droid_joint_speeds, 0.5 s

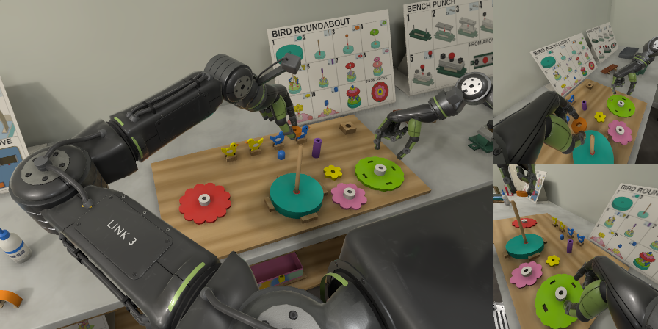R joints 56 70 -62 97 112 -53 -9, 463 -269 79, -23 41 -88, 86 50 0, 27, tips 15 17 124, 15 76 125, 6 43 75, -10 40 66, -21 39 60. L joints 94 39 -87 104 92 -50 45, 480 3 210, -24 -40 -88, -86 50 0, 14, tips 15 -27 124, 16 -67 125, 6 -45 64, -10 -42 57, -22 -42 52. Torso joints 369. Base. Camera -38 265 641, 70 -21 -68, -32 -95 -4

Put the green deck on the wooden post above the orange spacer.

[0.00, 0.00, 0.00, 0.00, 0.00, 0.00, 0.00, 0.71, 0.000, 0.000, 0.000, 0.000, 0.000, 0.000, 0.000, 0.000, 0.000, 0.000, 0.000, 0.000, 0.000, 0.000, 0.000, 0.04, 0.04, -0.08, 0.21, -0.14, 0.05, 0.23, 1.00, 0.000, 0.000, 0.000, 0.000, 0.000, 0.000, 0.000, 0.000, 0.000, 0.000, 0.000, 0.000, 0.000, 0.000, 0.000, -0.001, 0.000, 0.000, 0.000]
